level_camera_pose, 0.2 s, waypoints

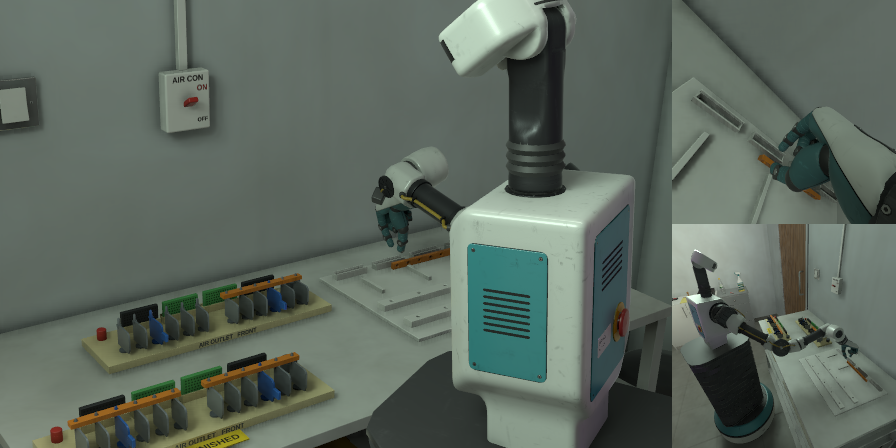R 141 755 1900, 15 98 11, -57 0 82, 8, tips 15 30 124, 15 64 126, 6 43 74, -10 40 66, -21 39 59. Base. Camera 822, 1 35 94, 100 -2 0
R535689725515598511443500582008t500500500i500500500m500500500r500500500l500500500 B500500500

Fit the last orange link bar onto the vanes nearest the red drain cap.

R546693734516598511444500583008l500500499
